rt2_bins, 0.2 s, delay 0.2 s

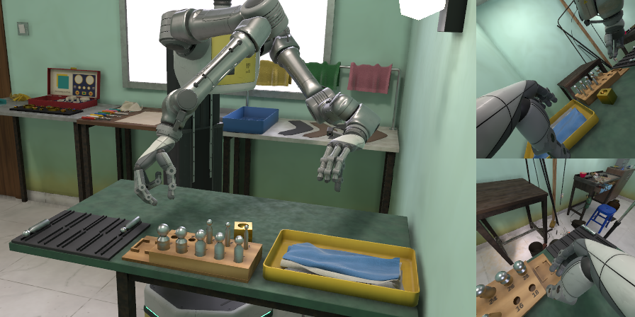R 474 -559 899, 48 2 -88, -47 -84 -28, 26, tips 15 30 134, 26 72 136, 7 72 135, -11 43 71. L 716 -213 928, 13 -48 -87, -24 84 -49, 93, tips 10 4 133, 25 -106 136, 6 -106 136, -11 -107 132. Base. Camera 1356 -1152 1303, -69 66 -28, 69 73 2

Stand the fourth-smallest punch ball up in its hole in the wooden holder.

0 120 124 127 136 150 116 192 128 128 128 128 128 128 128 128 128 128 128 128 128 128 128 128 128 128 24 128 128 128 128 128 128 128 128 128 128 128 128 128 128 128
